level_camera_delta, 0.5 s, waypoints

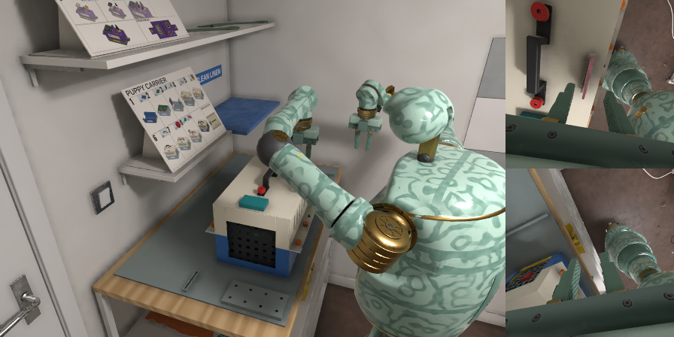R 415 523 1220, 0 100 1, 86 0 -52, 30. L 150 498 1047, 0 100 2, 94 0 -35, 44. Base. Camera 1728, -1 45 89, 100 1 0

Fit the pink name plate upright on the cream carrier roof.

R500500499500500500500 L514450494500501501506 B500500500
